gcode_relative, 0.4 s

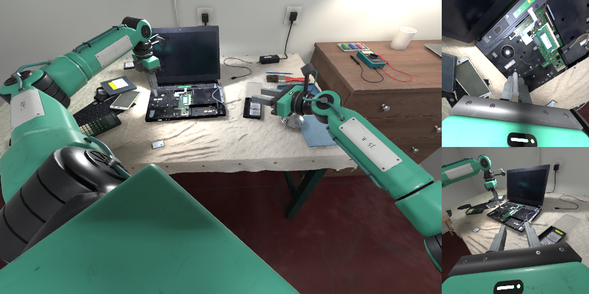R 609 333 189, -1 97 -26, 100 0 0, 40. L 474 757 109, 0 -2 -100, -1 -100 2, 12. Camera 112 55 578, 48 44 -76, 67 -74 0

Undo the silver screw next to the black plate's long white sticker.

T2 G91 G1 X-1.0 Y-0.2 Z3.8 A0.4 B-1.0 C-37.6 S0.4
